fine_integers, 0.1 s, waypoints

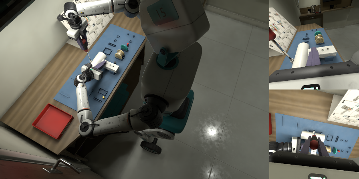R 590 -58 228, 0 0 -100, -2 -100 0, 29. L 485 -74 84, -6 -89 -45, -100 7 0, 0. Base. Camera 21 482 1091, 17 -40 -90, -92 -39 0
58986,-5820,22829,31396,-291,66,2885,48466,-7374,8398,14779,-15832,9165,0,0,0,0

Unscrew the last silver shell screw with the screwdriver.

59002,-5988,22800,29241,-11478,-10,19,48400,-7270,8167,14860,-15951,9089,0,-2,1,-4
